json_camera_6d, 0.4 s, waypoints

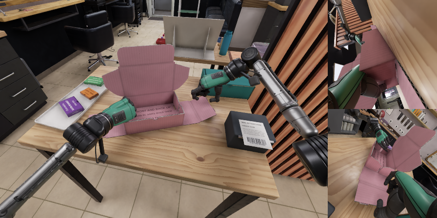R 165 -32 598, -12 71 69, -99 -12 -6, 27, tips 17 18 106, 16 77 108, 6 43 74, -10 40 66, -21 39 59. L -149 -12 560, -22 -39 90, -97 22 -14, 0, tips 14 -42 123, 16 -53 125, 6 -45 63, -10 -43 56, -22 -42 51. Base. Head -6 34. Camera 433, 2 -72 -69
{"right": {"position": [0.165, -0.032, 0.598], "rotation": [-0.041, 0.694, -0.719, -0.992, -0.116, -0.056], "gripper": 0.027, "thumb": [0.017, 0.018, 0.106], "index": [0.016, 0.077, 0.108], "middle": [0.006, 0.043, 0.074], "ring": [-0.010, 0.040, 0.066], "little": [-0.021, 0.039, 0.059]}, "left": {"position": [-0.149, -0.012, 0.560], "rotation": [0.138, 0.896, 0.422, -0.966, 0.216, -0.141], "gripper": 0.000, "thumb": [0.014, -0.042, 0.123], "index": [0.016, -0.053, 0.125], "middle": [0.006, -0.045, 0.063], "ring": [-0.010, -0.043, 0.056], "little": [-0.022, -0.042, 0.051]}, "base": [0.000, 0.000, 0.000], "head": [-0.106, 0.593]}

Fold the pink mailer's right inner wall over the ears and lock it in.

{"right": {"position": [0.183, -0.028, 0.609], "rotation": [-0.041, 0.693, -0.720, -0.992, -0.117, -0.056], "gripper": 0.029, "thumb": [0.016, 0.016, 0.107], "index": [0.016, 0.077, 0.108], "middle": [0.006, 0.044, 0.074], "ring": [-0.010, 0.040, 0.066], "little": [-0.021, 0.039, 0.059]}, "left": {"position": [-0.151, -0.004, 0.571], "rotation": [0.123, 0.886, 0.446, -0.965, 0.211, -0.154], "gripper": 0.000, "thumb": [0.020, -0.072, 0.107], "index": [0.024, -0.021, 0.107], "middle": [0.006, -0.045, 0.063], "ring": [-0.010, -0.044, 0.056], "little": [-0.021, -0.041, 0.052]}, "base": [0.000, 0.000, 0.000], "head": [-0.106, 0.593]}
